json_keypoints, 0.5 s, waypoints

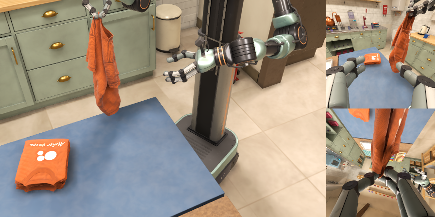R 589 -73 548, 53 59 -61, -84 47 -27, 0, tips 0 -11 145, 12 1 146, -12 0 147. L 561 205 446, 53 -78 -34, -83 -56 0, 69, tips 0 44 146, 12 -43 147, -12 -43 147. Base. Camera 1324 780 1162, -57 -45 -68, -63 78 1
{"right": {"points": [526.3, -144.0, 621.5, 597.9, -77.7, 551.0, 581.1, -68.4, 545.6], "thumb": [0.0, -10.9, 144.9], "index": [11.5, 0.8, 146.3], "middle": [-11.5, 0.5, 146.7]}, "left": {"points": [497.5, 298.3, 485.9, 523.7, 179.6, 445.7, 597.7, 229.5, 445.6], "thumb": [0.0, 43.7, 145.7], "index": [11.5, -42.6, 146.8], "middle": [-11.5, -42.6, 146.7]}, "base": [0.0, 0.0, 0.000]}

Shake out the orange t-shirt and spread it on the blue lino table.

{"right": {"points": [528.4, -142.9, 612.4, 592.8, -65.4, 546.5, 575.1, -57.9, 541.0], "thumb": [0.0, 16.9, 128.9], "index": [11.5, -21.4, 132.9], "middle": [-11.5, -22.1, 133.0]}, "left": {"points": [517.0, 273.6, 455.6, 521.2, 150.0, 422.4, 603.3, 185.4, 421.2], "thumb": [0.0, 43.6, 145.7], "index": [11.5, -42.8, 146.8], "middle": [-11.5, -43.0, 146.7]}, "base": [0.0, -0.1, 0.000]}
